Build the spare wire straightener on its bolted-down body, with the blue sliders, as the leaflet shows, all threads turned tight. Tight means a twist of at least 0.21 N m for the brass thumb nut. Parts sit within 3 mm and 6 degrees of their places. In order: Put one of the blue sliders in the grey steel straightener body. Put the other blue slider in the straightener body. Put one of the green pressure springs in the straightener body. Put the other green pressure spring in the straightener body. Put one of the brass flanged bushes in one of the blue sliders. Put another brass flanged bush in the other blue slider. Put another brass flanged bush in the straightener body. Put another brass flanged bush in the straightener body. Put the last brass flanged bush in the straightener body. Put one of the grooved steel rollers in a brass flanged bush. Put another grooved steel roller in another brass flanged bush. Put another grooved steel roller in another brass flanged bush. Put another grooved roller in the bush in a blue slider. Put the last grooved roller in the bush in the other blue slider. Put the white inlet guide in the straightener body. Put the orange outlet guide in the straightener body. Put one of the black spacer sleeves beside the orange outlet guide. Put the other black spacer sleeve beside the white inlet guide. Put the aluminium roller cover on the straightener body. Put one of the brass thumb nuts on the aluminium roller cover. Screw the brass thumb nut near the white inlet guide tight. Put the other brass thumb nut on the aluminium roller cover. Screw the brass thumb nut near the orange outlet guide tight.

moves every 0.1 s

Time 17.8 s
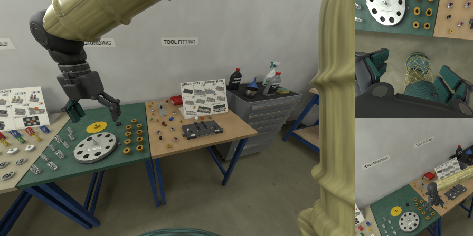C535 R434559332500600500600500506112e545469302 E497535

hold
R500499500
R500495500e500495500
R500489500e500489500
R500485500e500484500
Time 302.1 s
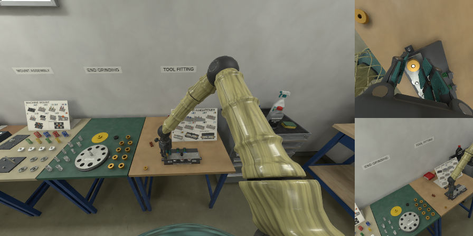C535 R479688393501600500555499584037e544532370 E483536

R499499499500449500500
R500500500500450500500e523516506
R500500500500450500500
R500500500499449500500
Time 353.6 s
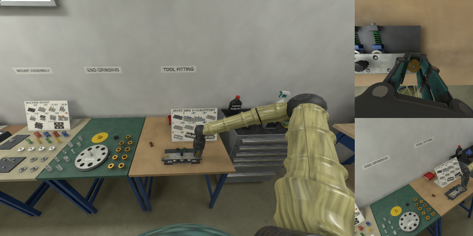C535 R539689395500600501594500465027e628563353 E483536

R500500499500551501500e504505498
R500500499500551501500
R500500499500550501500e503503498
R500500499500544500500
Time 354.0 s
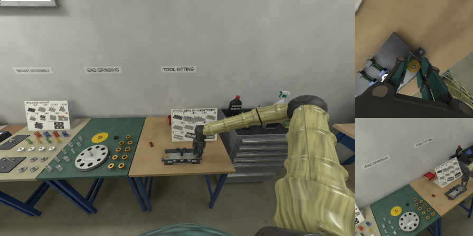C535 R539689395500600501542501409027e629564352 E483536

R499499499500535500510
R499499499500511500500e502502499
R500499499500484500500
R500500500500464500500
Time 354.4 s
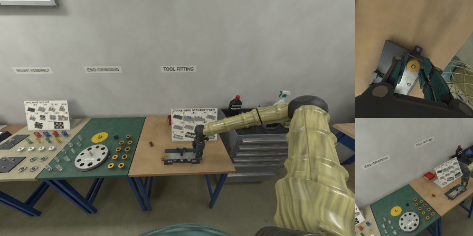C535 R539689395500600501526501403037e630564352 E483536

R499500500500454500500e500498500
R499499500500450499500
R499499499500449499500e499499501
R499499500500449500500
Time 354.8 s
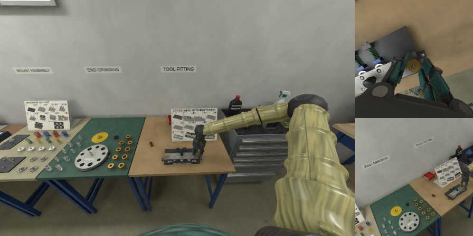C535 R539689395500600501584500446037e629563352 E483536

R500500500500450500500
R500500500500450499500e498498501
R499500499500449499500
R499500499500449499500e498497501
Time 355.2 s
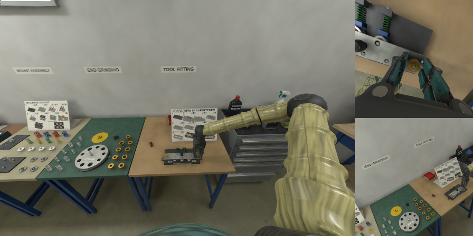C535 R539689395500600501598500521037e628562353 E483536

R499499500500450499500e500498500
R500499500500450500500
R500499500500449500500e499497500
R499499500500449499500e499499501
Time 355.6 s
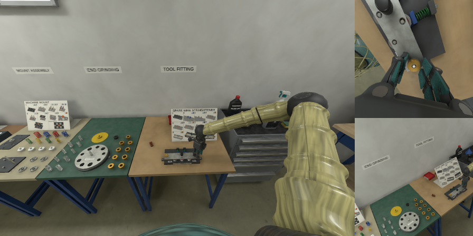C535 R539689395500600501555499583037e628561353 E483536

R499500499500449499500
R499500500500449500500e498498501
R500500500500450500500
R500500499500450499500e500499500
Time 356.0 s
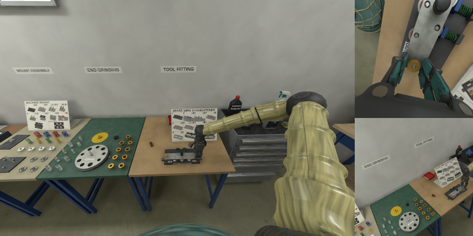C535 R539689395500600501481499598037e627560353 E483536

R500499499500449499500
R500499499500449500500e499498500
R499499500500449500500e500499500
R499500500500450499500
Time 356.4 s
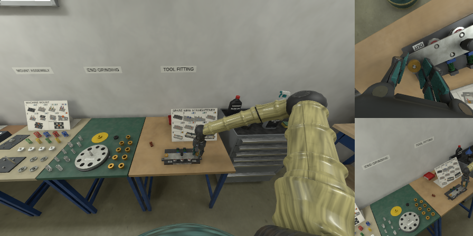C535 R539689395500600501417500556037e627560353 E483536

R499500500500449499500e498497501
R499500500500449500500
R500499499500450500500e501499499
R500499499500450500500
